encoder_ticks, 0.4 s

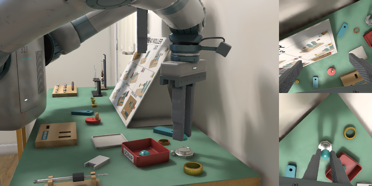R joints 113 37 -107 114 -74 80 -72, 535 -161 52, -1 0 -100, -56 -83 0, 25. L joints 120 29 -82 115 123 -98 91, 434 87 235, 0 0 -100, 0 -100 0, 128. Torso joints 576. Camera 468 -824 275, -5 98 -19, 100 5 0
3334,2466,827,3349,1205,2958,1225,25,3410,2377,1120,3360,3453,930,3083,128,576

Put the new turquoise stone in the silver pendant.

3323,2468,825,3343,1189,2955,1193,16,3410,2377,1119,3361,3453,930,3083,128,576
